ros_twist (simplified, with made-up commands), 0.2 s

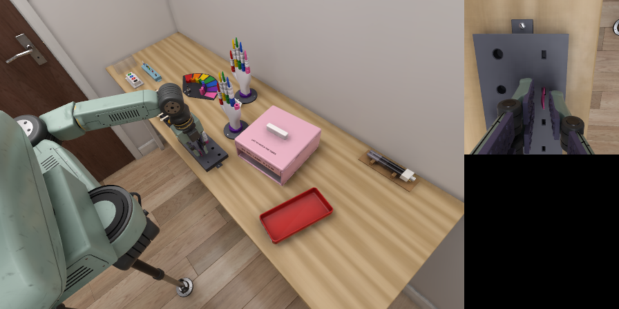R 522 223 835, 8 0 -100, -100 1 -8, 15. Base. Camera 360 -337 1495, 28 55 -79, 78 -61 -15

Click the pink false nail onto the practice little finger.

twist: {linear: {x: 0.000, y: 0.002, z: -0.007}, angular: {x: 0.00, y: 0.00, z: 0.00}}
gripper: {position: 0.015}
cmd_vel: {linear: {x: 0.000, y: 0.000}, angular: {z: 0.00}}
